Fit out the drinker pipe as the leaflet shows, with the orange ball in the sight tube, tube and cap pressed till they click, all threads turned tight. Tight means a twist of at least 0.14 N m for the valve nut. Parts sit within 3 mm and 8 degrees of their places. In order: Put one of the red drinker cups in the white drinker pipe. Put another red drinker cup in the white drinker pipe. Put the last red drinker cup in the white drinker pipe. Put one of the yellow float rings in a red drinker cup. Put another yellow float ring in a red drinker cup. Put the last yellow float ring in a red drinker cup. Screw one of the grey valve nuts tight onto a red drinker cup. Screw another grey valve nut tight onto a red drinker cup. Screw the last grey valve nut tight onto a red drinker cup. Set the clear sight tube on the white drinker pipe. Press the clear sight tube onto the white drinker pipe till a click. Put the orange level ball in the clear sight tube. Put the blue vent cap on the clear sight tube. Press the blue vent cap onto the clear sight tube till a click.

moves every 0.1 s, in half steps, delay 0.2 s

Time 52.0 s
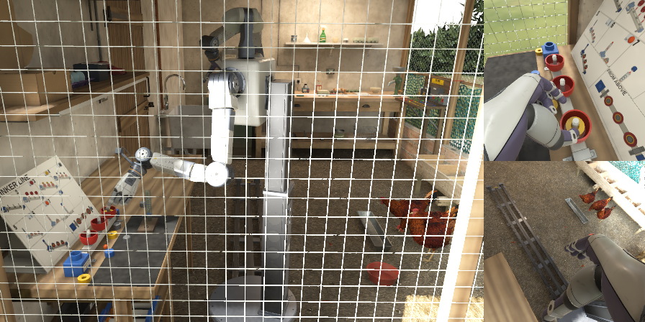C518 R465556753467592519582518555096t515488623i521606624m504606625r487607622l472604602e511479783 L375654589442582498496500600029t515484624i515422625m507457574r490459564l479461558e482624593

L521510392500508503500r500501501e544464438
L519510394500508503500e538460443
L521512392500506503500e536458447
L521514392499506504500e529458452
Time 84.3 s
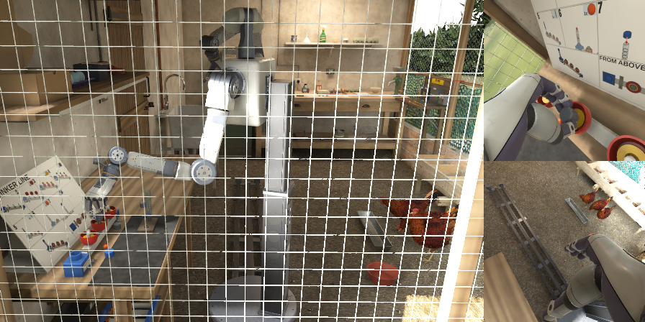C518 R465555753467592519582518555096t515488623i521606624m504606625r487607622l472604602e511479783 L370655568501600500552500586020t516472624i523437625m506437625r490459557l478459552e465624600

L502498497502606501500
L501498496502606501500
L501498496503608500500
L501498496503606500500e457436433
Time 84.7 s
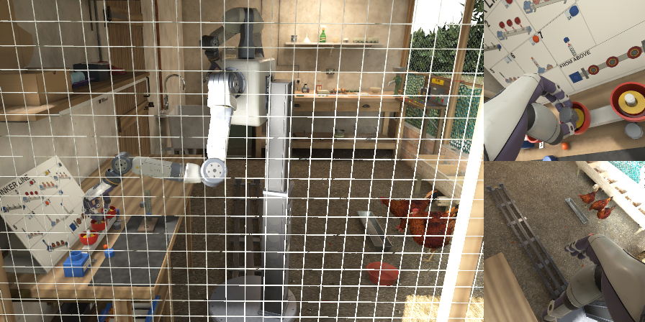C518 R465555753467592519582518555096t515488623i521606624m504606625r487607622l472604602e511479783 L370655569501600499599500513020t515472624i523437625m506436625r490457556l478458551e475616577

L499498494503606500500
L498498496503606500500
L498498496503606500500
L498498496503606500500
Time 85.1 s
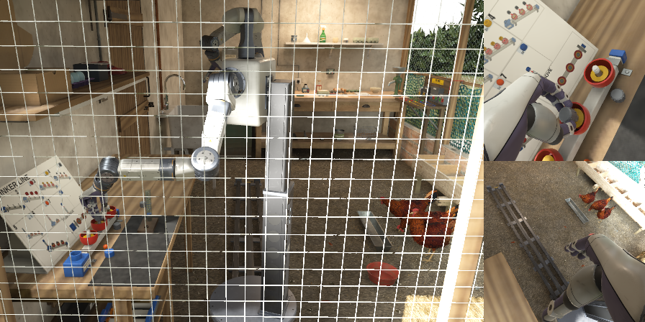C518 R465555753467592519582518555096t515488623i521606624m504606625r487607622l472604602e511479783 L370655569501600499579499438020t515472624i523437625m506436625r490457556l478458551e467603562

L497498498502606501500
L497498498500608500500
L497498498501606498500
L498496499500608497500
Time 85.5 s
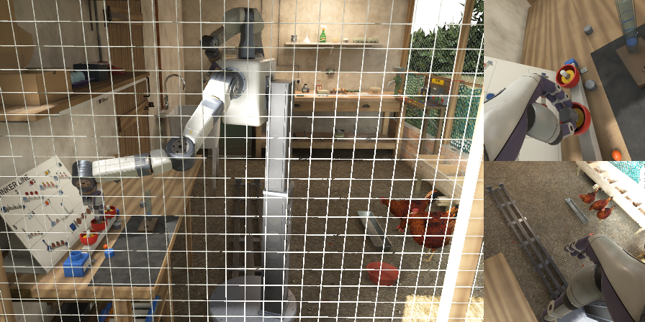C518 R466555753467592520582518555096t515488623i521606624m504606625r487607622l472604602e511479783 L370655568499600500511500401020t515472624i523437625m506436625r490457556l478458551e446594564

L498496499500606497500
L498496499500606497500
L498496499500580497500
L499496502501538498500
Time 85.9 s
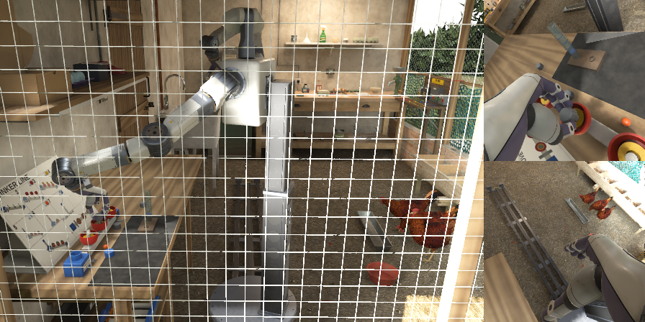C518 R465555753467592520582518555096t515488623i521606624m504606625r487607622l472604602e511479783 L370655568499600500437500423020t515472624i523437625m506436625r490457556l478458551e424585576

hold
L500496500
L500496500498498499500t499485496
L499496502498496499500t499493498i500504499m500504499
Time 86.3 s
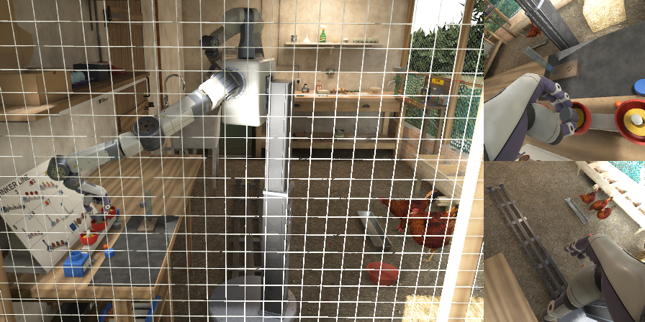C518 R465555753467592520582518555096t515488623i521606624m504606625r487607622l472604602e511479783 L370655568500600501413500451020t515472624i523437625m506436625r490457556l478458551e418582581

L499498502t500501500i500499500m500500499
L500500500500494500500t500502500i500498500m500498500
L500500500500490500500t500504500i499496500m500496500
L500500500500464500500t500506500i500493500m500493500r500502502l500501502
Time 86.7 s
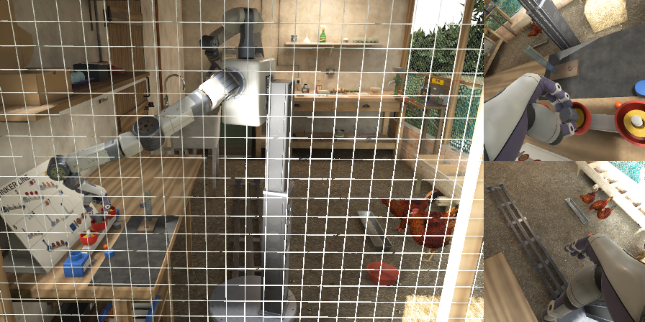C518 R465555753467592520582518555096t515488623i521606624m504606625r487607622l472604602e511479783 L370655568500600500414500449022t515473624i524436625m506436625r490457556l478458551e418582582

L500500500500426500500t500504500r500501504l500501503
L501502498500400500500r500502507l501503504
L501500496500390500500l501501505
L501498496500388500500r500500503e612542430
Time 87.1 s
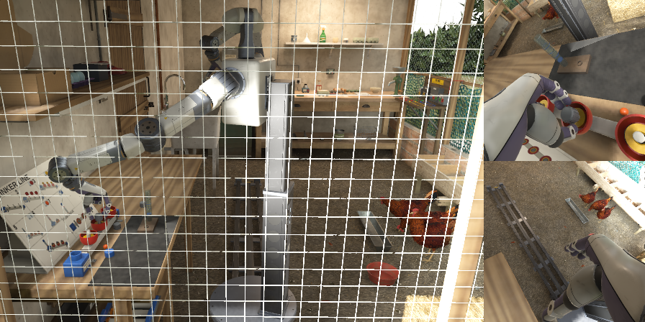C518 R465556753467592519582518555096t515488623i521606624m504606625r487607622l472604602e511479783 L370655569500600500432500427034t515478624i524429625m506429625r490458558l478459552e422584578

L501498498502390501500m501500500r500500502l500500503
L502498501502392501500r500500502
L502498501500390500500t500499500l500500502
L500500500499390502500r500500502
